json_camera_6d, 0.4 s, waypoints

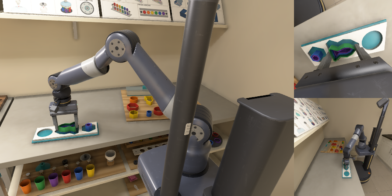R -377 130 854, -6 90 43, -95 8 -30, 75. Base. Camera 558, 7 -90 -44
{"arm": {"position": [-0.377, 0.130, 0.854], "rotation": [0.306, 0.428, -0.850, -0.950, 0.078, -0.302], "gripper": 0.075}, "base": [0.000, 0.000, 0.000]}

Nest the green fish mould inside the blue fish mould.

{"arm": {"position": [-0.378, 0.138, 0.858], "rotation": [0.305, 0.429, -0.850, -0.950, 0.078, -0.302], "gripper": 0.067}, "base": [0.000, 0.000, 0.000]}
